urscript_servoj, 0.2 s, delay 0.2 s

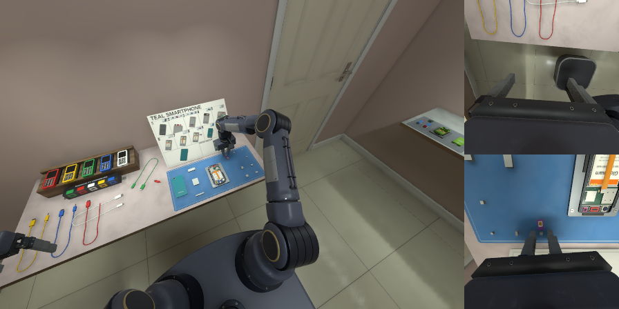R joints 12 62 14 63 -38 60 -170, 613 -241 27, 0 0 -100, -9 100 0, 23. L joints 31 4 -5 101 -17 63 -30, 324 470 225, 0 0 -100, 0 -100 0, 110. Torso joints 528. Base. Head -24 50. Camera 44 -31 736, 59 -26 -77, -40 -92 0
servoj([0.2043, 1.0767, 0.2418, 1.1035, -0.6642, 1.0478, -2.9625]) # right
rq_move(202) # right
servoj([0.5472, 0.0733, -0.0921, 1.7686, -0.3047, 1.1059, -0.5275]) # left
rq_move(0) # left
set_torso([0.528])
set_base([0.000, 0.000, 0.0000])
set_head([-0.4148, 0.8697])

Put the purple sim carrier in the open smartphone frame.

servoj([0.2111, 1.0980, 0.2359, 1.1031, -0.6707, 1.0249, -2.9607]) # right
set_base([0.000, 0.000, 0.0001])
